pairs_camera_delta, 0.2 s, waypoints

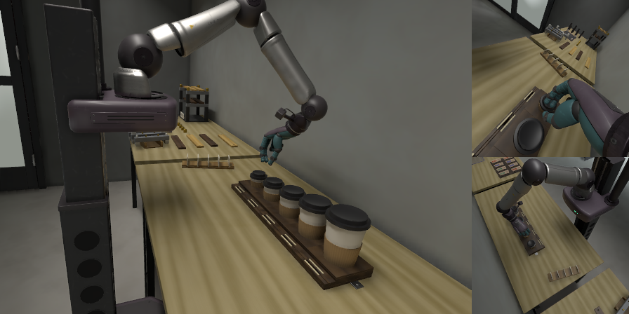R 110 10 983, -24 94 23, -55 -33 77, 14, tips 15 32 125, 24 61 126, 6 61 125, -10 40 66, -21 39 60. Base. Camera 448, 7 -95 -30

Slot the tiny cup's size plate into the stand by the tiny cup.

position x=-43 y=-13 z=+58 rotation rx=-0.2 ry=-13.8 rz=-2.1 thumb thumb_x=+0 thumb_y=+0 thumb_z=+0 index index_x=+0 index_y=+1 index_z=+0 middle middle_x=+0 middle_y=+0 middle_z=-1 ring ring_x=+0 ring_y=+0 ring_z=+0 little little_x=+0 little_y=+0 little_z=+0 | base forward=+0 left=+0 turn_left=+0.0
